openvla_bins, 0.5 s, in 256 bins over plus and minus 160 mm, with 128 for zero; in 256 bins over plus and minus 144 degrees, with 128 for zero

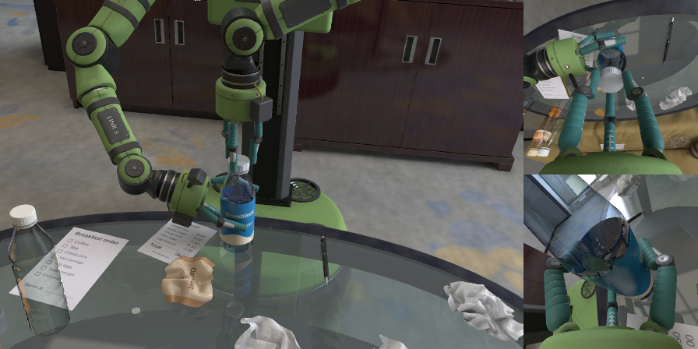R -28 74 990, 95 32 7, -12 53 -84, 85. L -42 -29 912, -5 85 53, 97 -8 21, 38. Camera 666, 5 -84 -54

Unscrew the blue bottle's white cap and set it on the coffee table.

128 128 128 128 128 128 198 128 127 128 131 83 99 77
